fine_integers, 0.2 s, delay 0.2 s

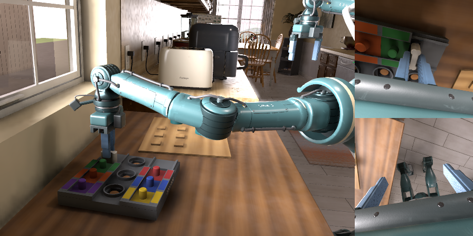R 414 -47 298, 0 0 -100, 0 -100 0, 110. L 274 746 61, 1 -1 -100, 82 -58 1, 17. Base. Camera -530 900 416, 87 -39 -30, -39 -92 4
41368,-4716,29823,-31415,-5,4,11000,27408,74563,6082,27804,14399,68,1670,0,0,0

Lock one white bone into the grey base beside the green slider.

41370,-4721,29824,-31414,-4,3,11000,27410,74564,4979,27804,14405,75,876,0,3,-3
